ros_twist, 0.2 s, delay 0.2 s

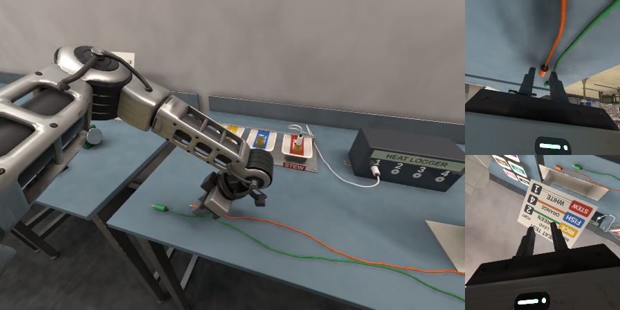R 123 -503 342, 81 -40 -42, 3 75 -66, 32. L 390 193 23, 1 64 -77, -100 1 0, 29. Base. Head 17 38. Camera 123 25 422, 75 23 -61, 29 -96 0

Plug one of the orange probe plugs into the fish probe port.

right_twist: {linear: {x: 0.000, y: 0.000, z: 0.000}, angular: {x: 0.00, y: 0.00, z: 0.00}}
right_gripper: {position: 0.032}
left_twist: {linear: {x: -0.001, y: -0.004, z: 0.000}, angular: {x: 0.01, y: 0.01, z: 0.05}}
left_gripper: {position: 0.029}
cmd_vel: {linear: {x: 0.000, y: 0.000}, angular: {z: 0.00}}
head: {pan: 0.00, tilt: 0.00}
